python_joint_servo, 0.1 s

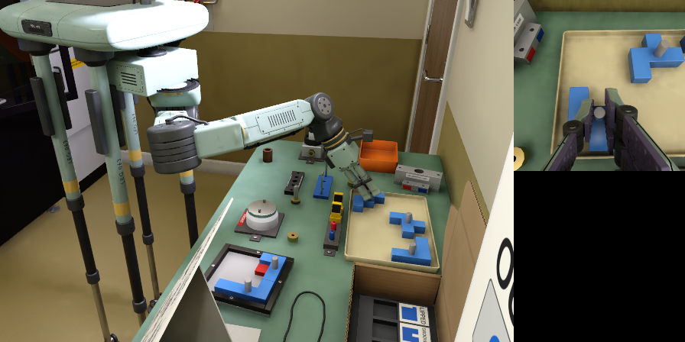R joints 54 102 -83 126 -108 68 61, 743 118 52, 57 19 -80, 31 -95 0, 12. Torso joints 601. Base. Camera 1022 -822 596, -49 74 -46, 84 54 -1
arm.servo_j([0.934, 1.781, -1.449, 2.196, -1.889, 1.195, 1.073])
arm.gripper.move(0.012)
torso.move(0.601)
base.move(0.000, 0.000, 0.000)

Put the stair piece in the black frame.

arm.servo_j([0.935, 1.783, -1.446, 2.195, -1.884, 1.196, 1.072])
arm.gripper.move(0.000)
